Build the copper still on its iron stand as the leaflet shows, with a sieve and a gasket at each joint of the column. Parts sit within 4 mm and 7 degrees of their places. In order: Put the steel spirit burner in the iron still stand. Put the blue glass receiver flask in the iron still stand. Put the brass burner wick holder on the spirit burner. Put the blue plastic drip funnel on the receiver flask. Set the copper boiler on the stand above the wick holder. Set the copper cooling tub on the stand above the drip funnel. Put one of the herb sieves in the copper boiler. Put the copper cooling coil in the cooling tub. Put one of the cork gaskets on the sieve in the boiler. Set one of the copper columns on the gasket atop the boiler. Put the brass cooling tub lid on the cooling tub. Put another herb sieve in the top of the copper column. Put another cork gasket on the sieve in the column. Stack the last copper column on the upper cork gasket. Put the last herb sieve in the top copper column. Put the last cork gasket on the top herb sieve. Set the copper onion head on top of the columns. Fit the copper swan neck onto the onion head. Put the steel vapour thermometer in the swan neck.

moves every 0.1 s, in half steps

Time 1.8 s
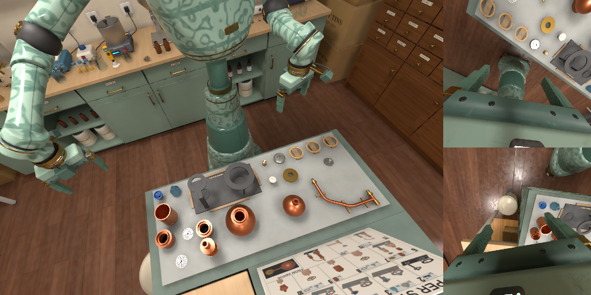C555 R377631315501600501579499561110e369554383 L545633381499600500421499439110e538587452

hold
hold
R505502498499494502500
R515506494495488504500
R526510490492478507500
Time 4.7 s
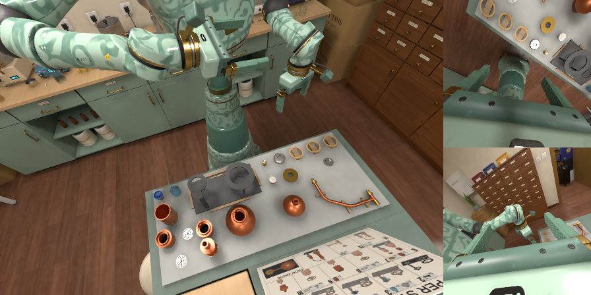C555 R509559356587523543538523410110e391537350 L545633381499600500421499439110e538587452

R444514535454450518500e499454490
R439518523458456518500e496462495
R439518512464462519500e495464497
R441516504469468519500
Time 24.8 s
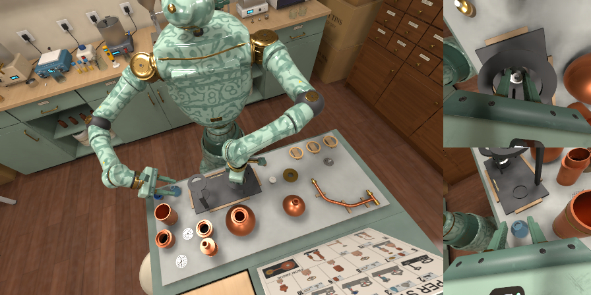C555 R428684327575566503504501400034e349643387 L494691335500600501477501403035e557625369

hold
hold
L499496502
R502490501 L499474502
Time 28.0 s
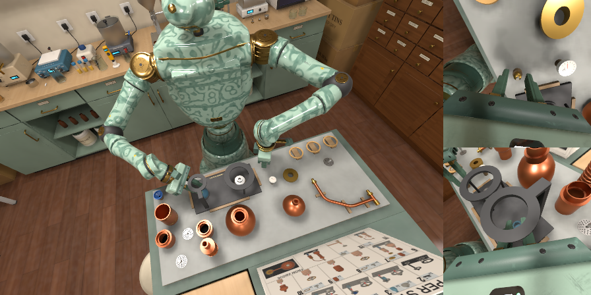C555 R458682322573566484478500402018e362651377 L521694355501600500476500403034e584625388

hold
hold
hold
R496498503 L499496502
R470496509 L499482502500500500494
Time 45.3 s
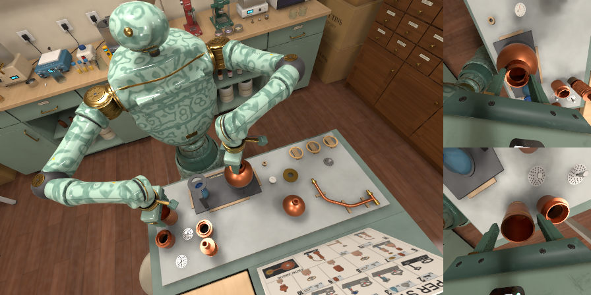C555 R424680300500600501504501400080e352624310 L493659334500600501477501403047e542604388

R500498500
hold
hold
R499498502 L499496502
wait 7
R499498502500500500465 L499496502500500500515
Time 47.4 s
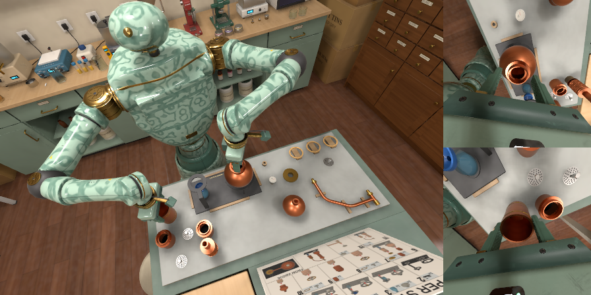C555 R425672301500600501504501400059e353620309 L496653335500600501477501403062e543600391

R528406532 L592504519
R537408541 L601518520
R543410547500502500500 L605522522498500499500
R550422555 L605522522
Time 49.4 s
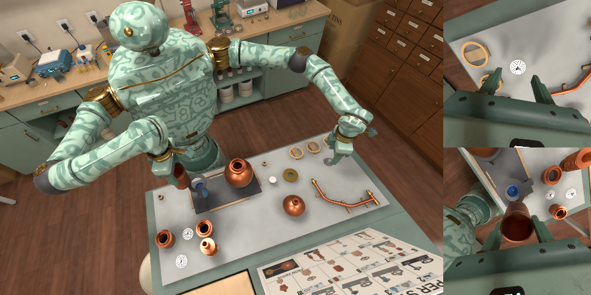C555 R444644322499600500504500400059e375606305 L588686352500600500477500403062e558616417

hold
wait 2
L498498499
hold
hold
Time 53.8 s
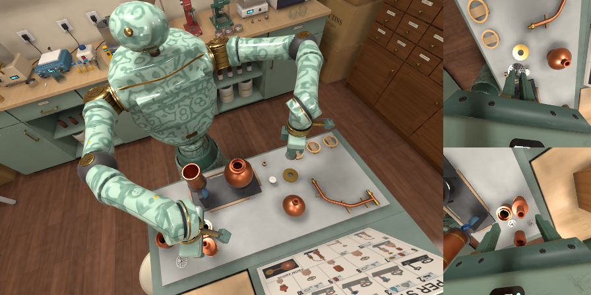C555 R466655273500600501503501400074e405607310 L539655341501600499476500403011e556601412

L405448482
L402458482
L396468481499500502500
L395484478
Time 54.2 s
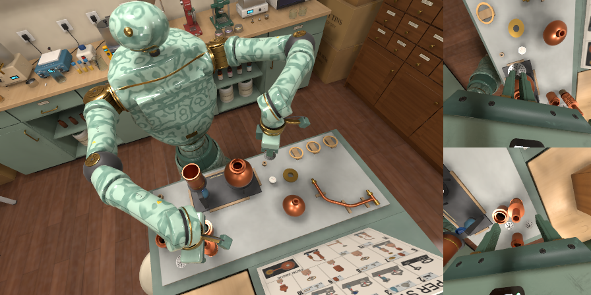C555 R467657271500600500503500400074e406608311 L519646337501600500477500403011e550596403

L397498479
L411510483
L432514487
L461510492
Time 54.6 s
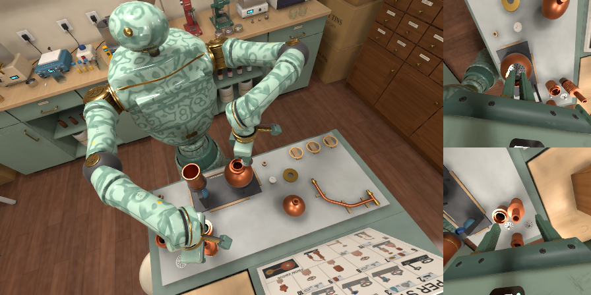C555 R467657271500600500503500400074e406608310 L500648333501600500477500403011e543596392

hold
L499500502
hold
L499500502
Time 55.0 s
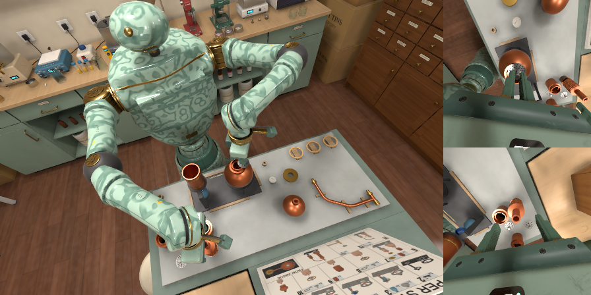C555 R467657271500600500503500400074e406608310 L499648333500600499476499403011e542596391

hold
hold
L499500502
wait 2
R500498500500500500468 L480506507
R499502502 L462512511503500499500
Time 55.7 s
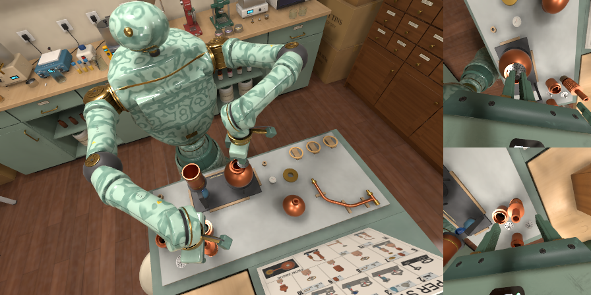C555 R467657271500600500503500400074e406608311 L497649333500600499476499403011e542597391

R503520504500498500500 L467518509
R503540506500496500500 L486520504
R504542505 L499524502
R501532503500498500500 L502524501
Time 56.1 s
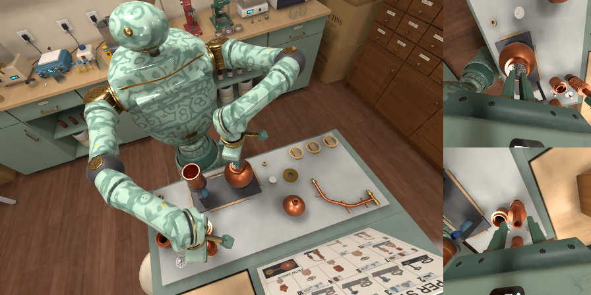C555 R467664272500600500504501400042e406611310 L493653334501600501476501403011e541599389

R499516502 L499514502
L499504502
R500500500
hold
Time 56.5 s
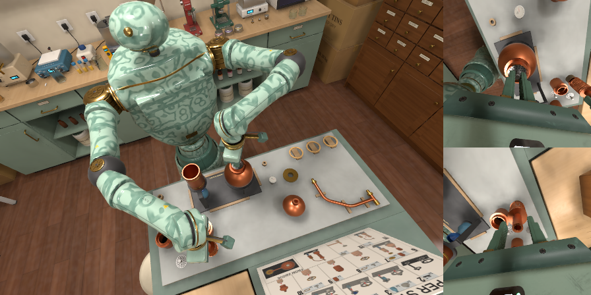C555 R467666272500600501505501400042e406613310 L493655334500600500476500403011e541600389

hold
R499498502500500500467 L499500502500500500540
L499500502500500500540
L500500500500500500540
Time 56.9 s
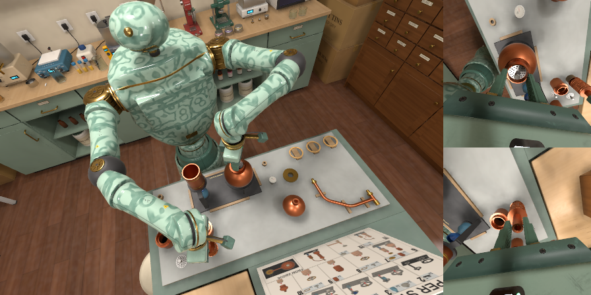C555 R467666272500600501505501400020e406613310 L493655335500600500476500403051e541600389

L500500500500500500522
hold
L499498502
R500496500 L499494502
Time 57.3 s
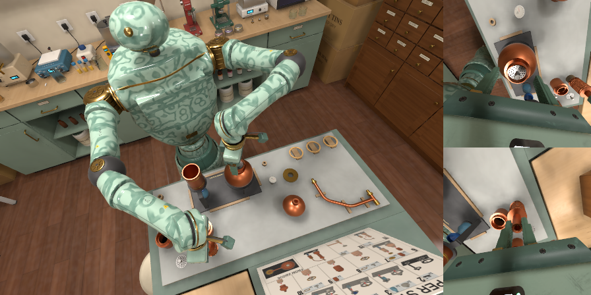C555 R467666272500600501505501400020e406613310 L493655334500600501476501403073e541601389

R500482500 L499480502
R499466502 L503468504
R499456502 L523468513500502500500
R498452503 L547482526500504500500
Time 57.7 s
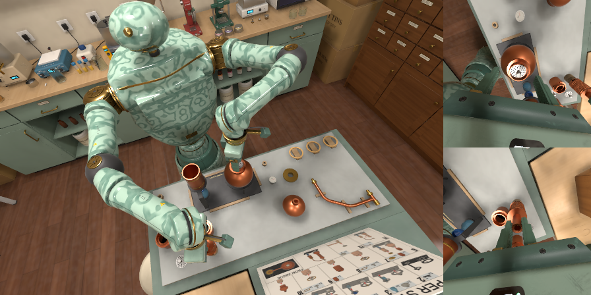C555 R467660272500600501505501400020e406610310 L496650336500600500475501403073e542598390

R493442512 L574506536500508500500
R483432527 L586528543500510500500e552524568
R470426543 L589540545500510500500
R460426556 L589544545501508498500
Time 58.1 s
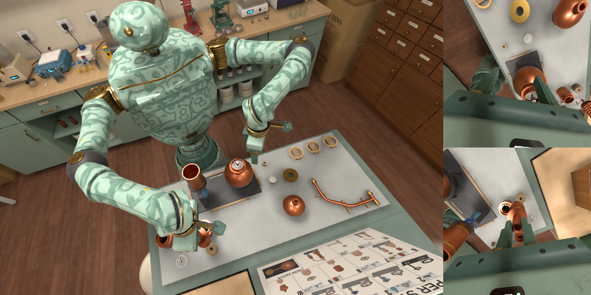C555 R463646277500600500505500400020e399602309 L514656344500600500469500405073e552601404

R456426563e432470490 L589548545501508498500
R455426564 L586550543500510500500
R455424564502502501500 L587554541500510500500
R455424564 L583558539501510498500
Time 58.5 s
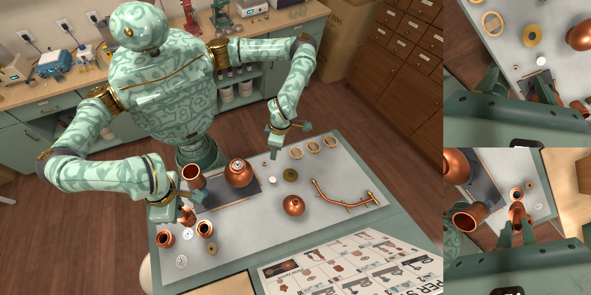C555 R453631290500600500504500400020e386595307 L532667353500600500463500407073e559606419

R455426564500502500500 L581562540501510498500
R459428566 L577566538501510498500
R466430573 L577566538498508499500
R476434580 L575564537498508499500
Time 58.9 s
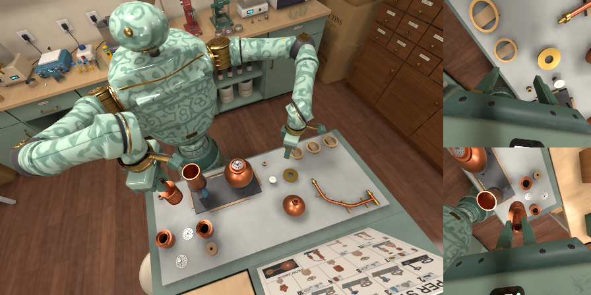C555 R445617304500600500504500400020e377587309 L548681361500600500456500410073e561612430

R491442586 L564554533500508500500
R506454588 L546540524501506498500
R516470575 L525522512
R518482558500502500500
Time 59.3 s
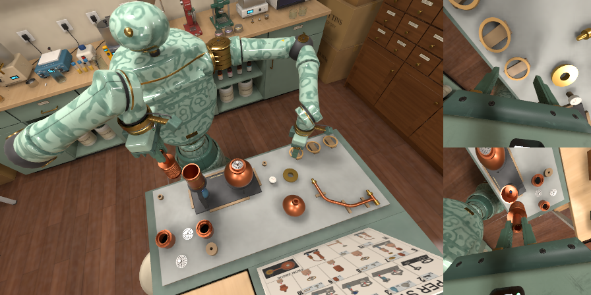C555 R447609320499600499503499400020e379581312 L557689365500600500453500412073e562615435

R512492532
R504496514500500500500
hold
hold
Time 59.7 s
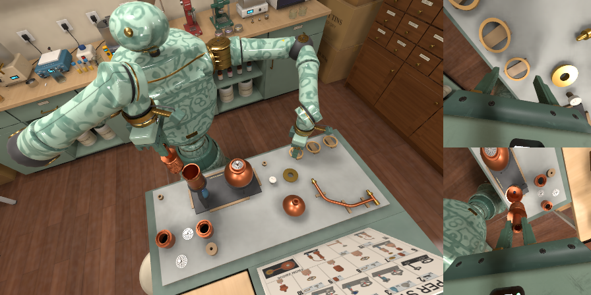C555 R448609323499600499503499400020e381580312 L556688365500600500453500412073e562615435

R527502501503500499500
R551506503e548512499
R548514504e547516498
R530520503500500500500e527516497
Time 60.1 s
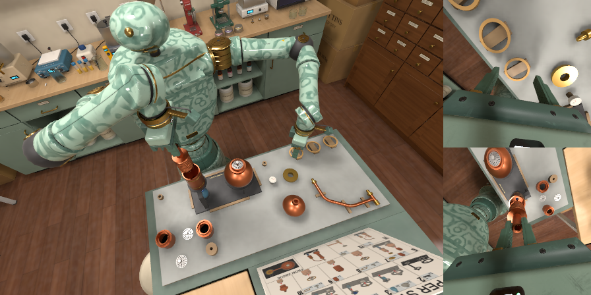C555 R456611323499600501503501400020e388582312 L557689365500600500453500412073e562615435

R511528501
R499534502
R499546502
R500554500
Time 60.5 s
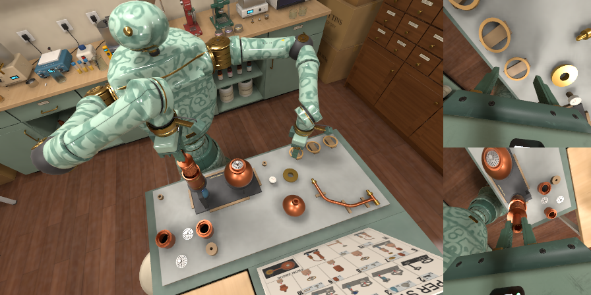C555 R457620324500600501503501400020e389588310 L556688365500600500453500412073e562615435

R500558500
R497556501
R498552503
R499546502 L500502500
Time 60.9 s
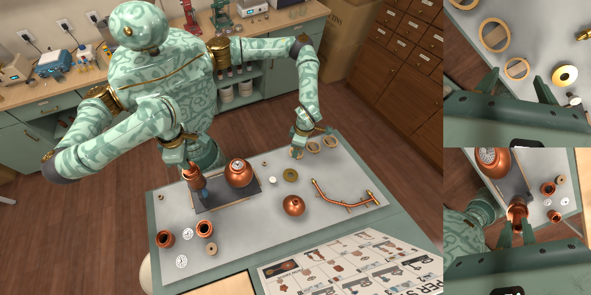C555 R457632324500600501503501400020e389596308 L556688365500600500453500412073e562615435

R500538500 L500516500499502502500
R500532500 L499532502
R499530502 L499534502502502501500
R499526502 L499526502
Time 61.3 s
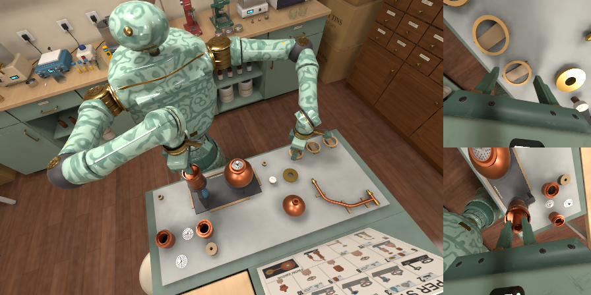C555 R457639324500600501503501400020e388601307 L556694365499600501452500412073e561617434

R499514502 L499514502
hold
R499500502
L500500500
R500498500
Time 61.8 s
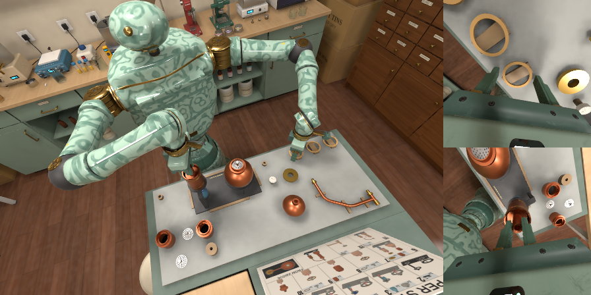C555 R457640323500600501503501400020e388603306 L556696365499600501452500412073e561618434

hold
hold
R499498502
R499500502498500499540 L499498502500500500484
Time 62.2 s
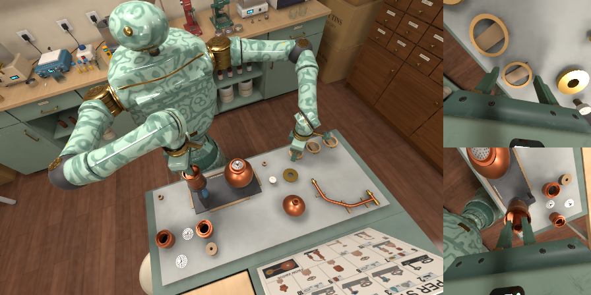C555 R457640323500600501503501400020e388603306 L556696365499600501452500412073e561618434

R499500502500500500540
R499500502500500500538
R500498500
hold
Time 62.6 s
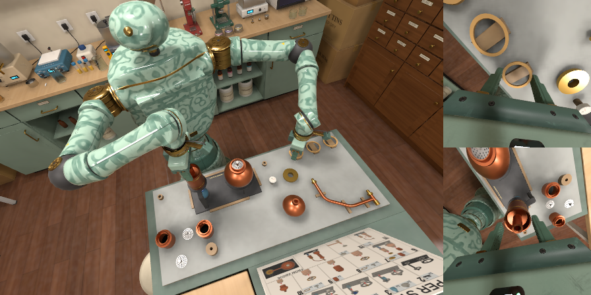C555 R457640323500600501503501400060e388603306 L556696365499600501452500412059e561618434

hold
hold
hold
R499498502
R499480502 L500490500
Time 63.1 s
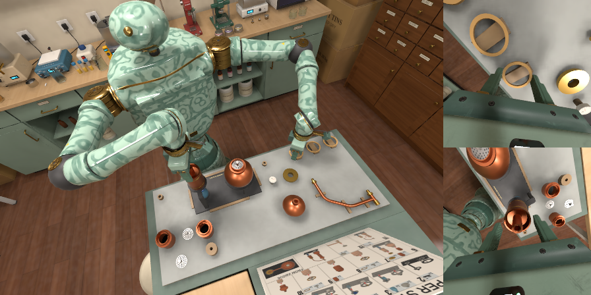C555 R457640323500600501503501400066e388602306 L556696365499600501452500412059e561618434

R497458501 L498476499
R480462491500498500500 L485454494
R458490481502494501500 L468436487
R436526467500490500500 L446426474
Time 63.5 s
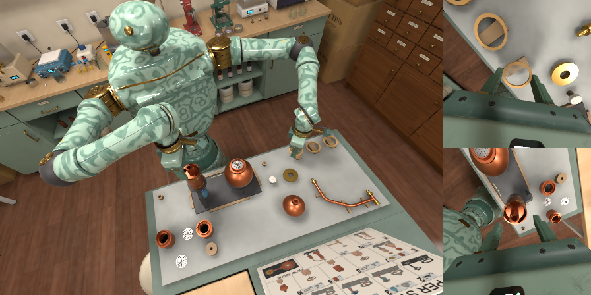C555 R453634322500600501505501400066e384598307 L554687364499600500452500412059e562615434

R425554458500490500500 L430426466500500500500
R423570453500490500500 L421428461
R428572449500488500500 L419428460
R436572442499488502500 L420428463
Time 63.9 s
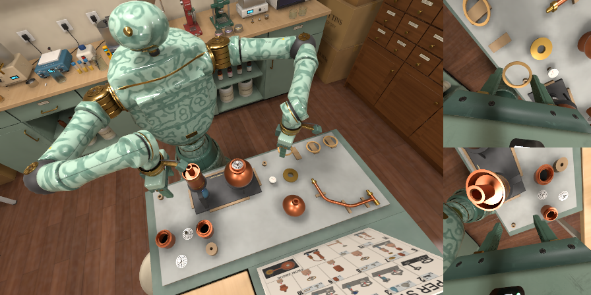C555 R438647312500600501513501401066e367606306 L539672356500600500452500412059e560609425

R445572435499488502500 L420428463
R454572426500488500500e454540509 L419428460
R461570421498488499500 L419430460
R469570416498488499500 L417434461
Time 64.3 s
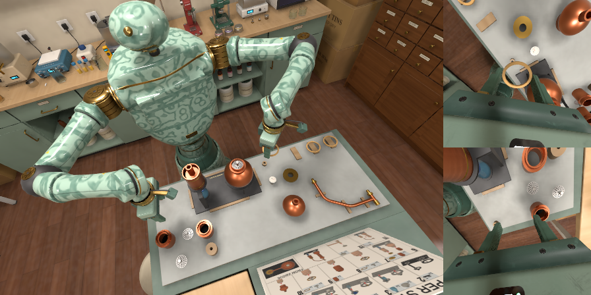C555 R428662297500600501521501402066e357614307 L522658348500600501452501412059e556602412

R476568416497488501500 L413440459497498501500
R482556426497490501500 L408460456
R487544440 L404478454
R493526464498496499500 L415498460
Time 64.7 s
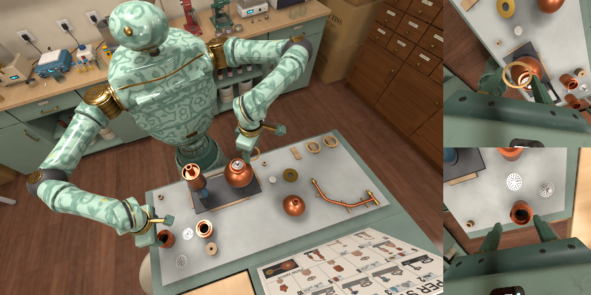C555 R424675281500600501528501404066e356618308 L503649338500600500453500412059e547597397

R499510486 L433512468
L462514481
hold
L498500499
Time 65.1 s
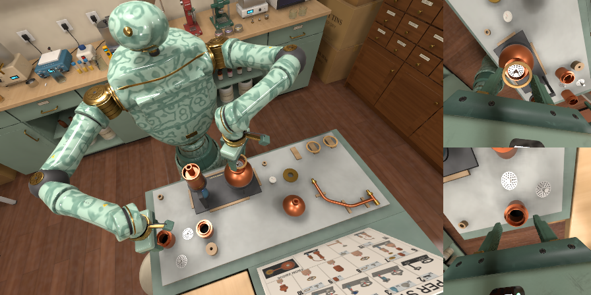C555 R424677279500600500529500404066e357619308 L494651333500600500453500412059e541597389

hold
L499500502
L497512505
L493528508503500499500
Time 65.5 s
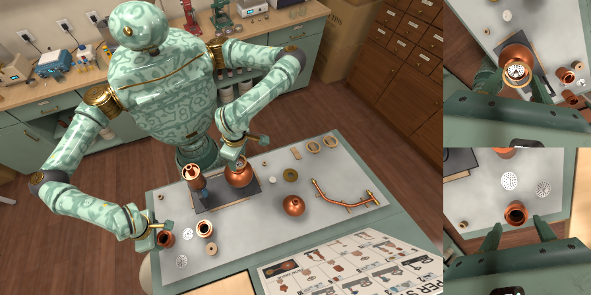C555 R424676279500600500529500404066e357619308 L494652334500600500453500412059e541598389

R501514503 L494532506
R502532505503498499500 L496526503
R502538505 L498520499
R501530503 L500522500
